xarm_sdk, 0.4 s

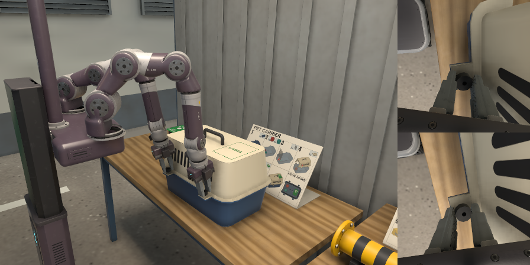R 361 -365 169, 21 1 -98, 98 4 21, 25. L 353 -103 167, 20 1 -98, 96 -22 20, 25. Base. Camera -287 -1182 780, 57 75 -33, 80 -61 0
right.set_servo_cartesian([361.5, -364.9, 168.6, 167.7, -0.2, 92.5])
right.set_gripper_position(223)
left.set_servo_cartesian([353.3, -103.0, 167.2, 168.7, -3.0, 77.6])
left.set_gripper_position(229)
base.move(0.0, 0.0, 0.0)

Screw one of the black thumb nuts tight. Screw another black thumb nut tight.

right.set_servo_cartesian([362.9, -365.1, 168.6, 167.8, -0.2, 91.5])
right.set_gripper_position(136)
left.set_servo_cartesian([354.1, -103.0, 166.6, 168.7, -3.0, 77.0])
left.set_gripper_position(142)
